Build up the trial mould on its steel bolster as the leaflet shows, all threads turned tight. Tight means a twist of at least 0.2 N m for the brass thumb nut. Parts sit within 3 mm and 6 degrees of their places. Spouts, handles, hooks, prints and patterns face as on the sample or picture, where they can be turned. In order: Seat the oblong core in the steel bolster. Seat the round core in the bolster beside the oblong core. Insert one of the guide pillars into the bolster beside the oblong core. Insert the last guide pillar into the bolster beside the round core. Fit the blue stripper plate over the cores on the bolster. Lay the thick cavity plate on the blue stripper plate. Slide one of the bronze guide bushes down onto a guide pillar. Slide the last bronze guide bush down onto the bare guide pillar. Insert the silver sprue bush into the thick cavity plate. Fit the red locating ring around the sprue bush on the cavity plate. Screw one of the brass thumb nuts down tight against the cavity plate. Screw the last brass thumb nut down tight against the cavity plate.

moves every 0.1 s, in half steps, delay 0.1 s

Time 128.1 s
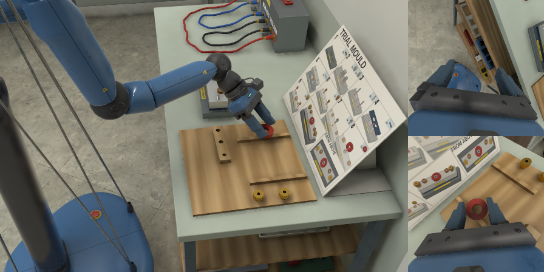C544 R544726493564571470458500409049e441679466 L407714569542587526582476448094e315643516

R443478608500444500500
R441480610500444500500
R439482610502444500500
R439482612502444500500
R439486612500444500500
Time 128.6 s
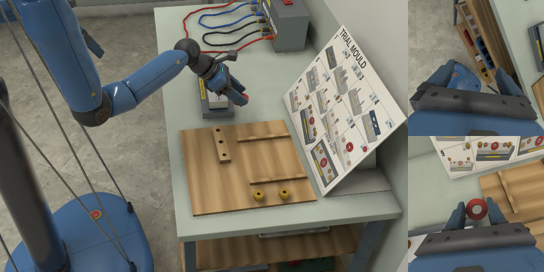C544 R526719526570571510514500401049e430681462 L407714569542587526582476448094e315643516

R440490608500446500500
R447496595502452500500
R457502578502462500500
R472510549502476500500
R485514524500488502500
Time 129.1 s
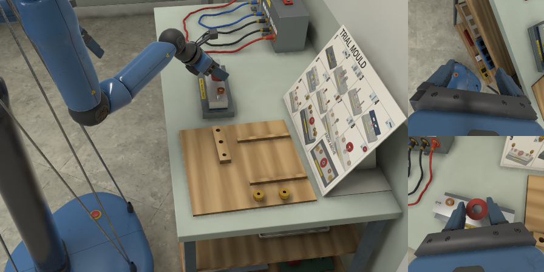C544 R513718549561571537552499415049e430680463 L407714569542587526582476448094e315643516

R495510509500494502500
R500504504
hold
hold
hold
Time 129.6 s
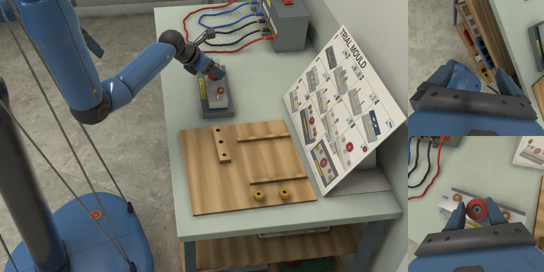C544 R511720553557571540557500418049e430680464 L407714569542587526582476448094e315643516

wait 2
R500500500
R500502500
R500506502
R500508500
R498510500
R498512500
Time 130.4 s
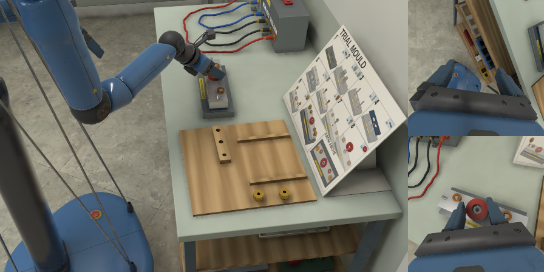C544 R511721553558571540557500418049e430680464 L407714569542587526582476448094e315643516

R500510500
R500508500
R500506498
hold
hold
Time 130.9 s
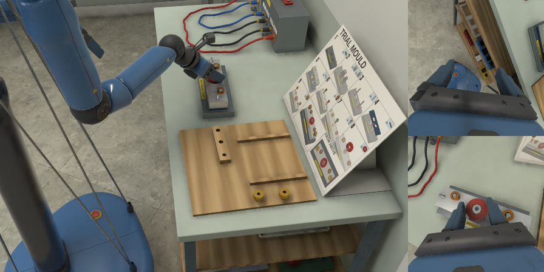C544 R511724553558571541557500418049e430680464 L407714569542587526582476448094e315643516

R500502500500500500500
hold
hold
R500500500
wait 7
R500500500500500500511
hold
hold
hold
hold
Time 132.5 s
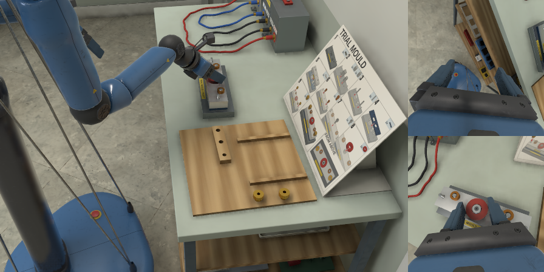C544 R511724553558571541557500418059e430680464 L407714569542587526582476448094e315643516

hold
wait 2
R500486498
R501474494
R507468471502506498500
R516468443506514499500
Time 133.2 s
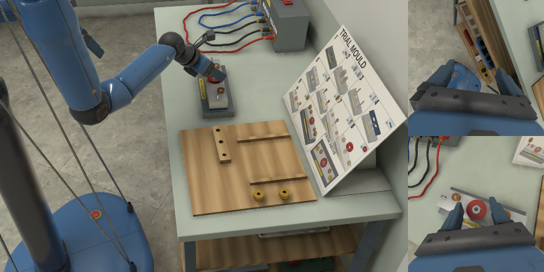C544 R511720552558571540557500418060e430680464 L407714569542587526582476448094e315643516

R524476412506522501500
R531486389506528505480
R532498375503532508500
R533504371498534514500
R531510371496536518500
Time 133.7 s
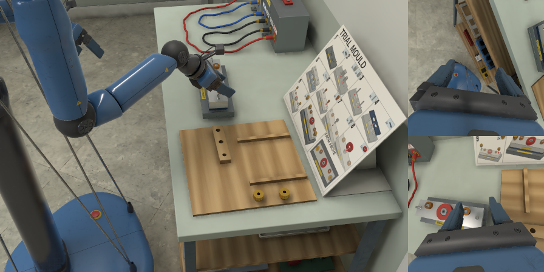C544 R518716524563572529536506407051e423681454 L407714569542587526582476448094e315643516

R531514371496536520500
R529518370497536524500
R529518370497538526500
R529520370499540526500
R527522372499540528500
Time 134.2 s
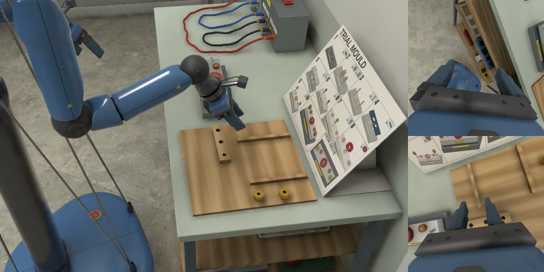C544 R527721485551586505496508400040e423681454 L407714569542587526582476448094e315643516

R524522374501538530500
R524524376502538532500
R524526378506538537500
R521526382507536541500
R517524399508530539500
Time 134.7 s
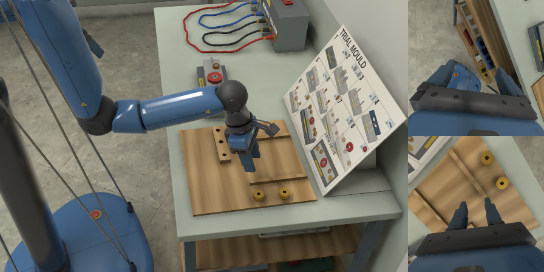C544 R533727454524597497463506407040e437680454 L407714569542587526582476448094e315643516

R513520423506522535500
R508514451503514523500
R503508474503508512500
R499504490501504506500
R500502496
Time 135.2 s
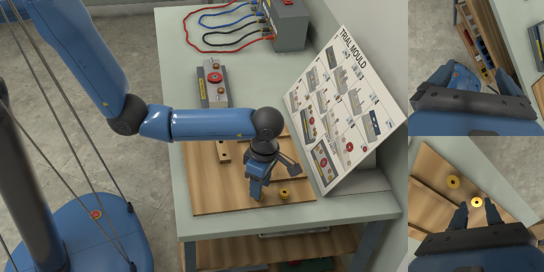C544 R535732439500600500448500414040e455675449 L407714569542587526582476448094e315643516

hold
hold
hold
hold
hold
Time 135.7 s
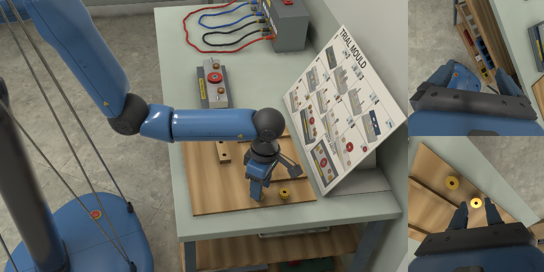C544 R535732438500600500448500415040e456675449 L407714569542587526582476448094e315643516

R500508502
R498518502
R498522500
R500520500
R502512500
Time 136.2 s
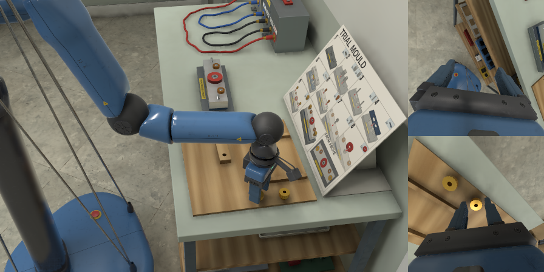C544 R535736439500600500448500415040e456675449 L407714569542587526582476448094e315643516

hold
hold
R498498500500500500460
hold
R500500500
hold
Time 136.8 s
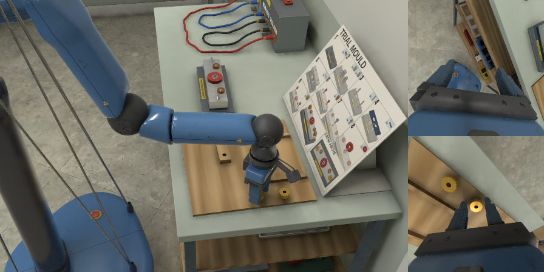C544 R535737439500600500448500415040e456675449 L407714569542587526582476448094e315643516

hold
hold
hold
hold
R500488504
R497476510500498500500
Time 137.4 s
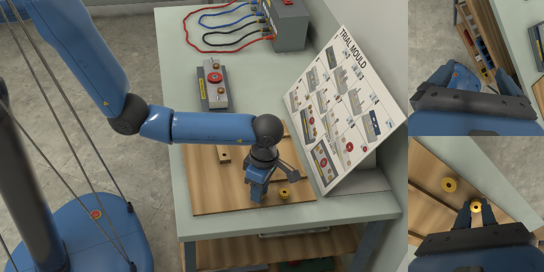C544 R535737439500600500448500415026e456675449 L407714569542587526582476448094e315643516

R492468533500490500500
R487464561500482500500
R482464589500474500500
R478466606500468502500
R477470616500464502500
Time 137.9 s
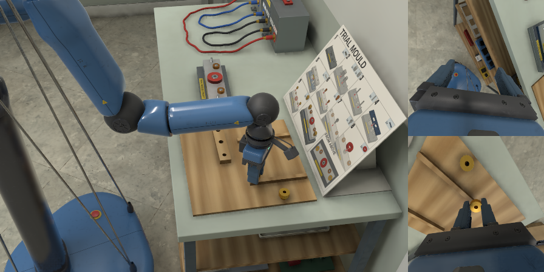C544 R532729451500600500460500409026e452676453 L407714569542587526582476448094e315643516

R475474618502462500500
R475478618502462500500
R477478618502464500500
R476480620502464500500
R474482620500462500500
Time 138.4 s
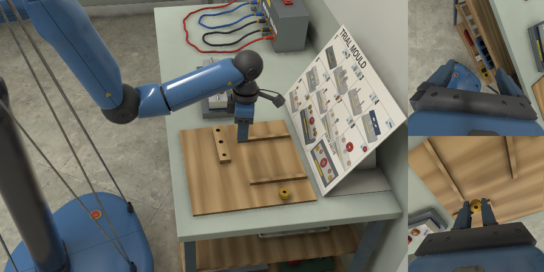C544 R526722484500600500493500400026e450677462 L407714569542587526582476448094e315643516

R474482620500464500500
R476482620502466500500
R476486620502466502500
R476486620502466502500
R476488620502468500500
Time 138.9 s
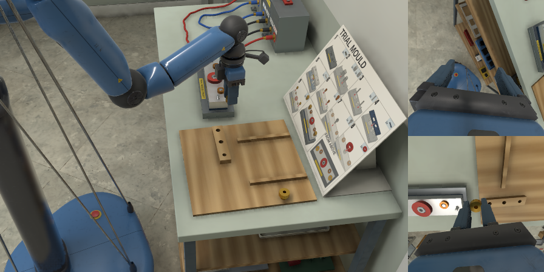C544 R519717517500600500527500404026e453674474 L407714569542587526582476448094e315643516

R476490620500470500500
R474490620500470500500
R474492622502472500500
R476496620502474500500
R477500616502474500500
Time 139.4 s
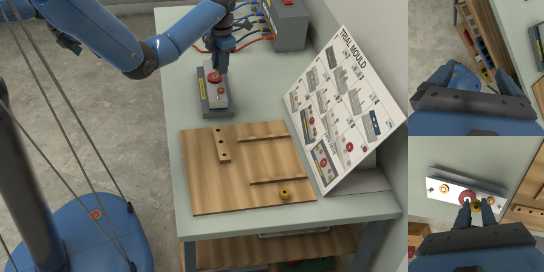C544 R512715550500600499554500416026e458665492 L407714569542587526582476448094e315643516

R478506604502478498500
R482512585502484498500
R490514553502490500500
R497514524
R501512508
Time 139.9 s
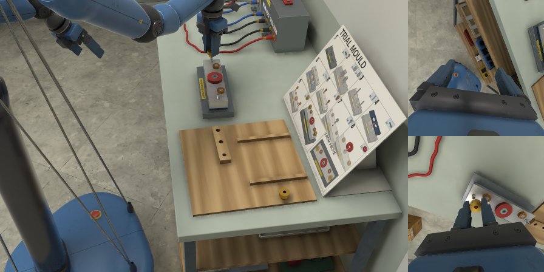C544 R506718576500600500569500427026e462650511 L407714569542587526582476449094e315643516

R502506502500500500500
hold
hold
hold
hold
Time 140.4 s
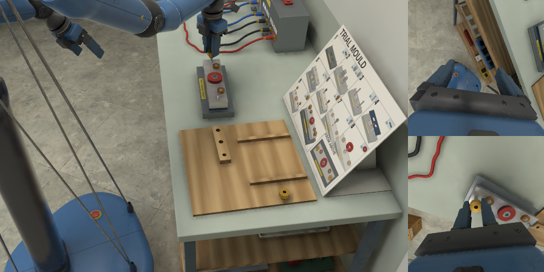C544 R506719577500600500569500428026e462649511 L407714569542587526582476448094e315643516

hold
hold
R500502500
R500506500
R500506500
R500506500
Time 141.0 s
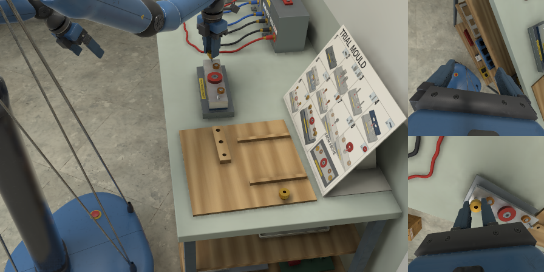C544 R506720577500600500569500427026e462648511 L407714569542587526582476448094e315643516

R500508500
R500510500
R500508500
R500508498
R500508500
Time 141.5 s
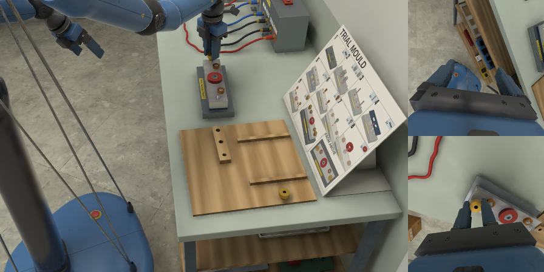C544 R507722577500600500569500427026e463648512 L407714569542587526582476448094e315643516

R498508500
hold
hold
hold
R498500500
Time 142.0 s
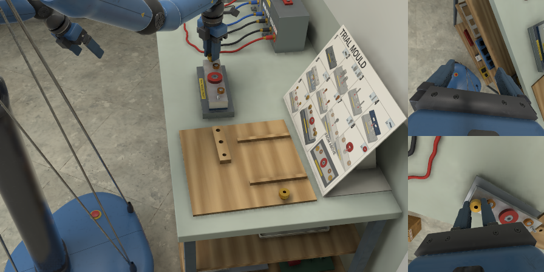C544 R507723577500600500569500427026e463647512 L407714569542587526582476448094e315643516

R498494500
R498492500
R498490500
hold
hold
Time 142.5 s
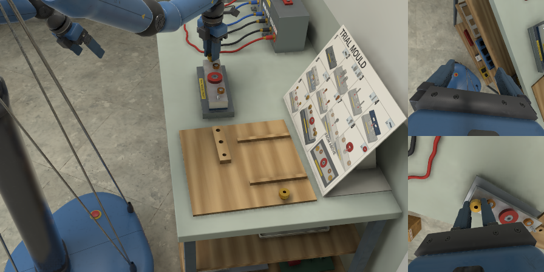C544 R507722577500600500569500427026e462648512 L407714569542587526582476449094e315643516

hold
hold
R500502500
hold
hold
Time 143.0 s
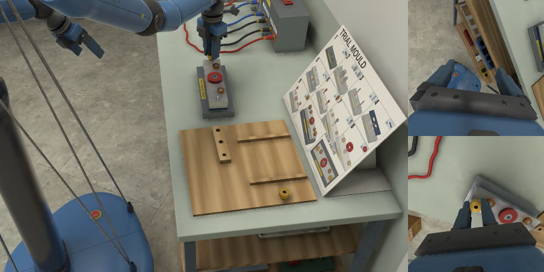C544 R507722577500600500569500427026e462648512 L407714569542587526582476448094e315643516

hold
hold
R500502500
R502504500
R502506502
R500504502
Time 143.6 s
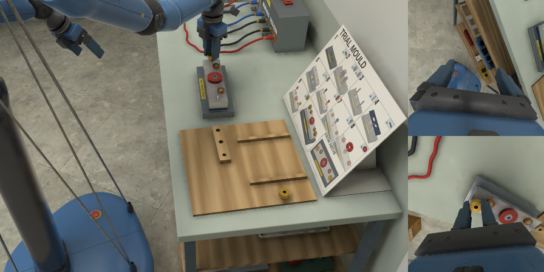C544 R507722577500600500569500427026e463647512 L407714569542587526582476448094e315643516

R500498500
hold
hold
hold
hold
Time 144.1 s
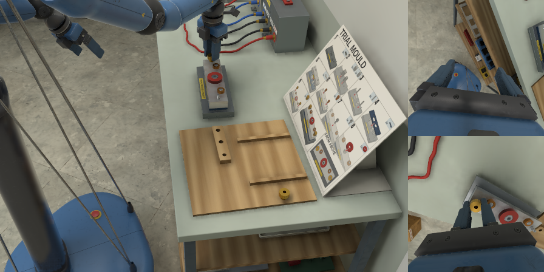C544 R507723577500600500569500427026e463647512 L407714569542587526582476448094e315643516

hold
R500498502500546500500
R500498502500592500500
R500498502500608498500
R500498502500610498500
R500498502500610500500
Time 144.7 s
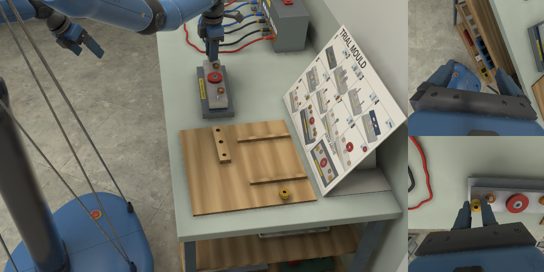C544 R507723576500600500521500402026e463647512 L407714569542587526582476448094e315643516

R500498502500610500500
R500498502500610500500
R500498502500610500500
R500498502500610500500
R500498504500610500500
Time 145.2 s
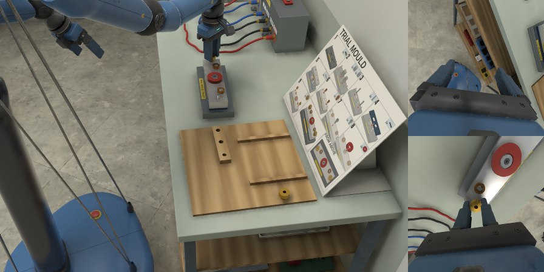C544 R507723576500600500426500433025e463648512 L407714569542587526582476448094e315643516

R502498504500610500500
R502498504500610500500
R502498504500610500500
R502498504500610500500
R502498504502610500500
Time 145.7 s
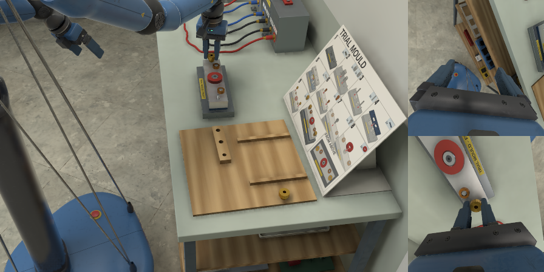C544 R506723576500600499405500531025e463647512 L407714569542587526582476448094e315643516

R502498504502610498500
R500498500500610500500
R500498502500610500500
R500498502500610500500
R500498502500610500500
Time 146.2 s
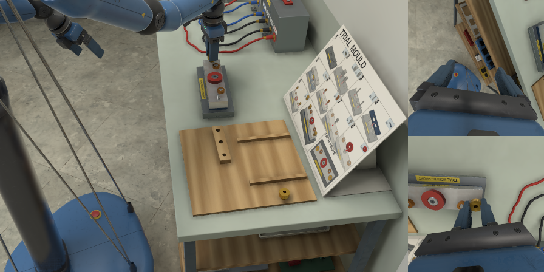C544 R507723576500600500479500598024e463647512 L407714569542587526582476448094e315643516

R500498502500610500500
R500498502500610500500
R500498502500610500500
R500498504500612500500
R500498504500610500500
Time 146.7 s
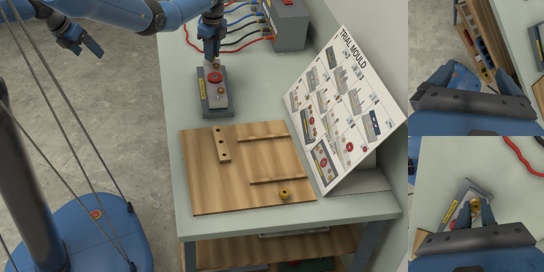C544 R507723576500600500574500567024e463648512 L407714569542587526582476448094e315643516

R502498504500610500512
R502498504500610500500
R502498504500596500500
R502498504500518500500
R502498504500434500500
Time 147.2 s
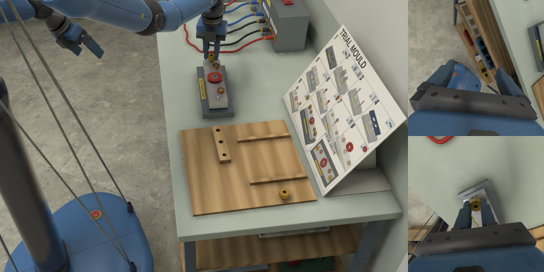C544 R506723576500600500596500474024e463648512 L407714569542587526582476448094e315643516

R502498504500396500500
R502498504500388500500
R500500502500386500500
R500500500500388500500
R498500498500390500500
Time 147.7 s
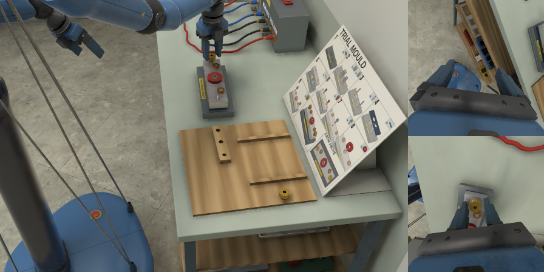C544 R507723577500600500583500555036e463647512 L407714569542587526582476449094e315643516

R498500498500392500500
R498500498500392500500
R500500498500390500500
R500500500500390500500
R500500500500390500500
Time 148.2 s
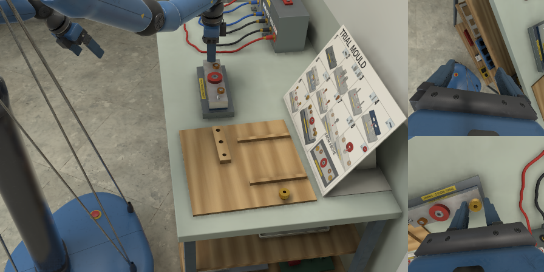C544 R507723577500600500484500599036e462648512 L407714569542587526582476448094e315643516

R500500500500390500500
R500500498500390500500
R500498498500390500500
R500500500498390500500
R500500500498390500500
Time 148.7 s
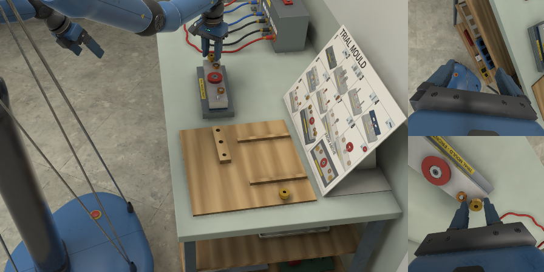C544 R507723576500600500411500545036e462648512 L407714569542587526582476448094e315643516

R500498500500390500500
R500500500500390500500
R498500500500390500500
R498500500500390500500
R500500498500390500500
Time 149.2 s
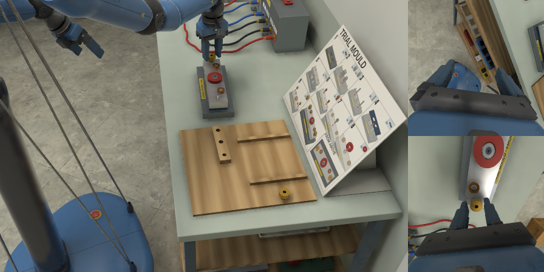C544 R507723577500600500423500437036e463647512 L407714569542587526582476448094e315643516

R500500498500390500500
R500500500500390500500
R500500500500390500500
R500498500500390500464
R500498500500390500500
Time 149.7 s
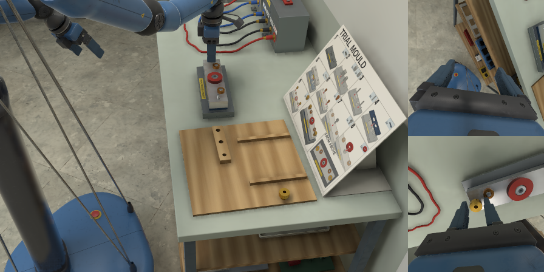C544 R507723576500600500506500400036e462648512 L407714569542587526582476448094e315643516

R500500500500398500500
R500500500500436500500
hold
hold
R500500500500500500500
